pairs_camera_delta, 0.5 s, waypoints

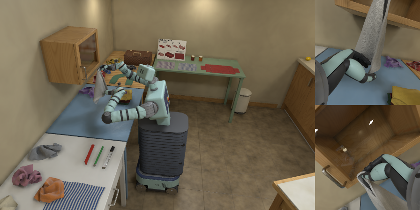R -503 -300 1916, -58 51 -63, -81 -35 47, 0, tips 13 34 105, 18 42 105, 3 40 106. L -442 -113 2013, -20 -1 98, 98 -7 19, 28, tips 12 -19 104, 18 -59 105, 4 -59 105. Base. Camera 1227, 5 -84 -54

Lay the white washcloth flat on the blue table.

R: position x=+0 y=+0 z=+0 rotation rx=-0.1 ry=-0.1 rz=+0.0 thumb thumb_x=+6 thumb_y=+38 thumb_z=-24 index index_x=-4 index_y=-24 index_z=-15 middle middle_x=+2 middle_y=-14 middle_z=-9 | L: position x=-1 y=+0 z=+0 grip=-10 thumb thumb_x=+0 thumb_y=-6 thumb_z=+0 index index_x=+0 index_y=+6 index_z=+0 middle middle_x=+0 middle_y=+6 middle_z=+0 | base forward=+0 left=+0 turn_left=+0.0
